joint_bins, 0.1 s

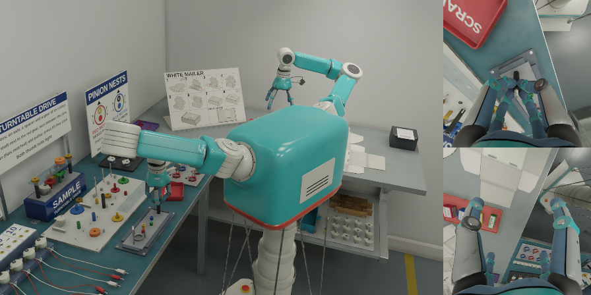R joints 70 97 -40 123 114 -101 -41, 341 -375 243, 1 1 -100, 0 100 1, 126, tips 0 -73 123, 72 0 123, 0 72 123, -72 0 123. L joints 111 90 -124 140 -91 60 -71, 301 336 59, -2 1 -100, -71 -71 1, 6, tips 0 9 122, 10 0 122, 0 -11 122, -9 0 122. Torso joints 363. Base. Camera -705 1066 925, 62 -64 -46, -70 -71 5

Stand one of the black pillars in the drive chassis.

128 128 128 128 128 128 128 255 128 128 128 128 128 128 128 128 128 128 128 128 128 128 128 128 128 128 128 0 128 132 130 134 128 130 128 122 130 122 128 130 128 128 128 128
